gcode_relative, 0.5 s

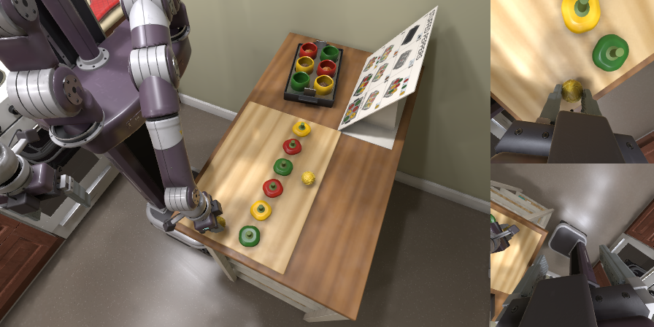R 157 -362 315, 1 -1 -100, -74 -67 0, 94. L 392 -189 52, 15 14 -98, 67 -74 0, 37. Base. Camera 628 -365 846, -27 42 -86, 89 45 -6

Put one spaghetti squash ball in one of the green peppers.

T1 G91 G1 X0.1 Y0.4 Z0.1
T2 G91 G1 X5.6 Y64.6 Z62.8 A0.3 B-0.1 C0.0 S33.5
